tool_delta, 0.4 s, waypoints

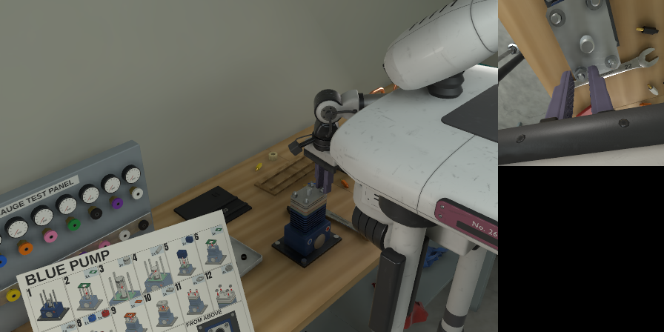R 165 744 1050, -1 100 -1, -57 0 82, 19. Base. Camera 1751, -2 54 84, 100 3 0

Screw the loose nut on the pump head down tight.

R501500500500500414499 B500500500
